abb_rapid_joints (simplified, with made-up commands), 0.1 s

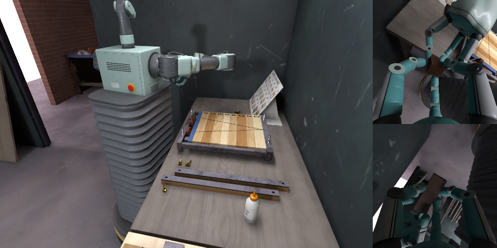R joints 85 37 -93 102 -79 58 24, 469 -9 215, -12 70 -71, -98 -21 -4, 27, tips 0 -28 146, 12 13 143, -13 13 143. L joints 77 44 -77 119 -110 62 -48, 467 31 249, 16 -69 -70, -31 -71 63, 44, tips 0 30 147, 26 -15 146, -26 -15 147. Torso joints 431. Base. Camera -818 -738 663, 78 40 -48, 44 -90 -3
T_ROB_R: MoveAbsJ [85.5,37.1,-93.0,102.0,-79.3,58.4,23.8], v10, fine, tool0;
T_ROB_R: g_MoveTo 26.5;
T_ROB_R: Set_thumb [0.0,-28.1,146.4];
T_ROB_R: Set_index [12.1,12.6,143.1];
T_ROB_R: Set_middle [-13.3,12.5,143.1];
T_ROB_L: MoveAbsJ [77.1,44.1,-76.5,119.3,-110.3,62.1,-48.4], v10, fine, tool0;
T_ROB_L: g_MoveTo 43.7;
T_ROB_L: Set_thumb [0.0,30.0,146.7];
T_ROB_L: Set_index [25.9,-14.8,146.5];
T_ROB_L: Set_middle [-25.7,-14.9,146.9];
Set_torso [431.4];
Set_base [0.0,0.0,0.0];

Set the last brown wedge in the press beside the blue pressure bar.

T_ROB_R: g_MoveTo 11.5;
T_ROB_R: Set_thumb [0.0,-13.3,140.9];
T_ROB_R: Set_index [7.9,3.7,140.0];
T_ROB_R: Set_middle [-8.4,4.4,139.9];
T_ROB_L: g_MoveTo 38.2;
T_ROB_L: Set_thumb [0.0,25.0,146.7];
T_ROB_L: Set_index [22.9,-12.8,146.5];
T_ROB_L: Set_middle [-21.7,-12.9,146.9];
Set_base [0.1,0.0,0.0];
